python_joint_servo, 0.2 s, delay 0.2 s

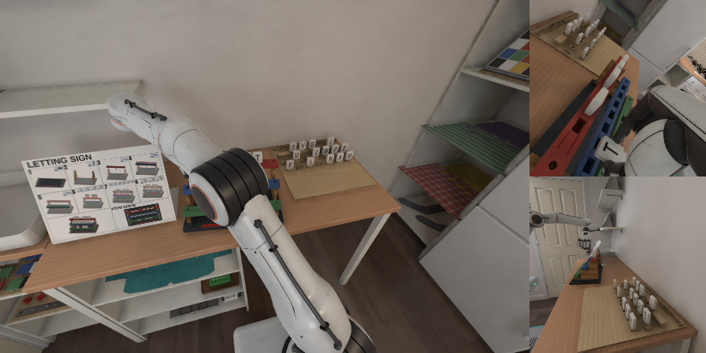R joints -33 38 58 -81 140 74, 608 230 182, -3 1 -100, -14 -99 -1, 17, tips 21 40 176, 22 92 178, 10 64 89, -15 61 79, -31 60 72. Torso joints 463. Base. Camera 23 138 677, 73 -18 -66, -23 -97 0
arm.servo_j([-0.579, 0.656, 1.019, -1.416, 2.443, 1.285])
arm.gripper.move(0.017)
arm.move_thumb(0.021, 0.040, 0.176)
arm.move_index(0.022, 0.092, 0.178)
arm.move_middle(0.010, 0.064, 0.089)
arm.move_ring(-0.015, 0.061, 0.079)
arm.move_little(-0.031, 0.060, 0.072)
torso.move(0.463)
base.move(0.000, 0.000, 0.000)

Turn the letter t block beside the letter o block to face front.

arm.servo_j([-0.597, 0.612, 1.058, -1.410, 2.402, 1.387])
arm.gripper.move(0.002)
arm.move_thumb(0.022, 0.047, 0.175)
arm.move_index(0.022, 0.086, 0.176)
arm.move_middle(0.010, 0.063, 0.090)
arm.move_little(-0.031, 0.059, 0.072)
